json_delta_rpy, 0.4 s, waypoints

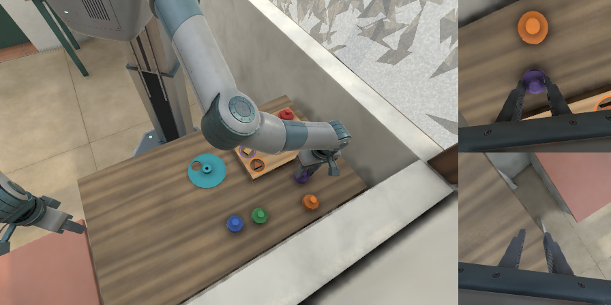R 656 74 99, 0 0 -100, -5 -100 0, 38. L 269 770 40, 0 0 -100, 48 -87 0, 39. Base. Camera 681 547 804, -49 -9 -87, -23 97 3

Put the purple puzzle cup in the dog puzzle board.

{"right": {"position": {"x": 0.0, "y": -0.3, "z": 0.0}}, "left": {"position": {"x": -0.2, "y": -0.3, "z": -0.8}, "rotation": {"roll": 0.0, "pitch": 0.0, "yaw": -0.1}, "grip": 0.14}}
